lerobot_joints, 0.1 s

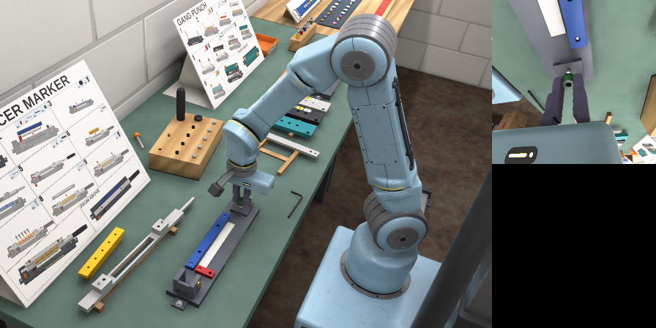R joints -28 17 -24 132 3 38 73, 411 42 916, 0 -1 -100, 100 1 0, 14. Torso joints 473. Base. Camera 85 862 1717, 28 -73 -62, -90 -42 9
{"j1.pos": -27.8, "j2.pos": 17.5, "j3.pos": -24.4, "j4.pos": 132.1, "j5.pos": 3.0, "j6.pos": 37.7, "j7.pos": 73.4, "grip.pos": 19, "t1.pos": 473.4, "forward.pos": 0.0, "left.pos": 0.0, "turn_left.pos": 0.0}

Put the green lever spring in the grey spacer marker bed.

{"j1.pos": -27.5, "j2.pos": 18.0, "j3.pos": -24.0, "j4.pos": 132.3, "j5.pos": 3.7, "j6.pos": 37.0, "j7.pos": 73.2, "grip.pos": 0, "t1.pos": 473.4, "forward.pos": 0.0, "left.pos": -0.2, "turn_left.pos": 0.0}
